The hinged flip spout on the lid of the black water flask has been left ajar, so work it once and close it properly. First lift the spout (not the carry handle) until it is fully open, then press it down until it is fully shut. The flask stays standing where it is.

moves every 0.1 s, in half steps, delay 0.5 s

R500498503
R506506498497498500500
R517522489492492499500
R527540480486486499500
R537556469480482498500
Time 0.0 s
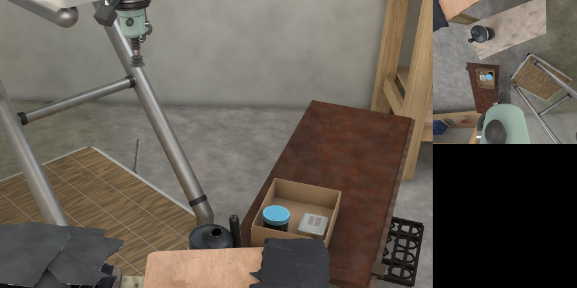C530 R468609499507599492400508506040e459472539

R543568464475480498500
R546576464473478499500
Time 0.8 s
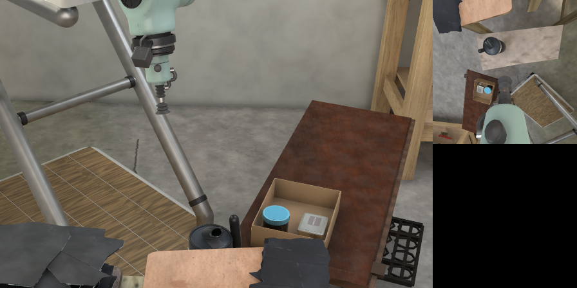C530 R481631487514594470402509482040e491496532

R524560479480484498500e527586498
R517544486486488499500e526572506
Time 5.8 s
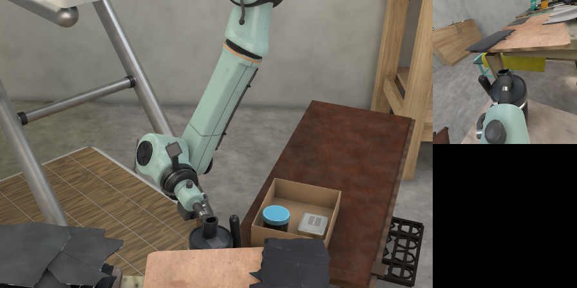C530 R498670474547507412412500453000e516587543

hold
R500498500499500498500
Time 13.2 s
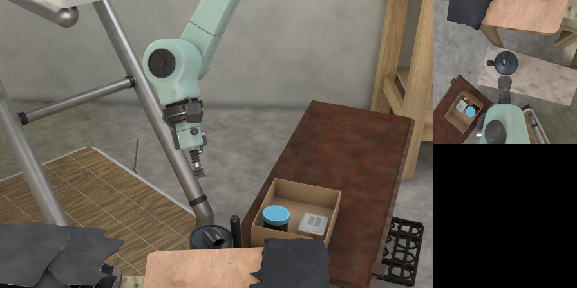C530 R494652481526585453412500452040e521533541

hold
hold
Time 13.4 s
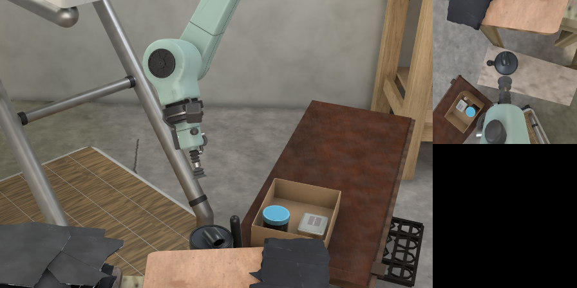C530 R494652481526585453412500452040e521533541

done
